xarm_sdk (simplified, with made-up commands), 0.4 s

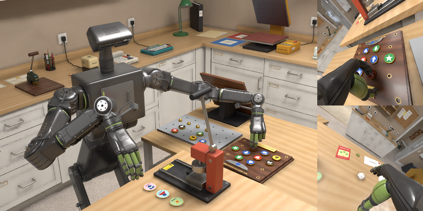R 504 -205 1114, 0 0 -100, 100 0 0, 96, tips 15 -12 123, 21 106 124, 4 106 125, -13 107 122, -28 104 102. L 357 614 844, 0 1 -100, -68 73 1, 45, tips 15 -16 124, 24 -76 125, 6 -76 125, -10 -40 66, -21 -39 59. Base. Camera 1467 -764 1822, -75 53 -40, 59 80 -4
right.set_servo_cartesian([504.2, -205.2, 1114.1, -179.9, 0.0, 90.0])
right.set_gripper_position(850)
right.move_thumb(15.0, -12.1, 123.1)
right.move_index(21.1, 105.7, 124.2)
right.move_middle(4.0, 106.3, 125.3)
right.move_ring(-12.5, 106.7, 121.6)
right.move_little(-28.1, 104.4, 102.2)
left.set_servo_cartesian([357.2, 614.0, 844.3, 179.5, 0.3, -137.3])
left.set_gripper_position(400)
left.move_thumb(14.8, -15.8, 124.4)
left.move_index(24.0, -75.5, 124.9)
left.move_middle(6.3, -76.4, 124.8)
left.move_ring(-10.1, -40.0, 66.1)
left.move_little(-21.4, -38.8, 59.4)
base.move(0.0, 0.0, 0.0)

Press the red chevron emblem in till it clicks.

right.set_servo_cartesian([505.1, -203.6, 1114.2, -179.9, 0.0, 90.0])
right.move_thumb(14.9, -12.0, 123.1)
left.set_servo_cartesian([355.5, 614.2, 844.1, 178.3, 0.1, -137.3])
left.set_gripper_position(469)
left.move_thumb(14.8, -13.8, 124.4)
left.move_index(23.0, -82.7, 126.0)
left.move_middle(6.3, -81.5, 125.9)
left.move_ring(-10.1, -40.0, 66.2)
left.move_little(-21.1, -38.9, 58.5)
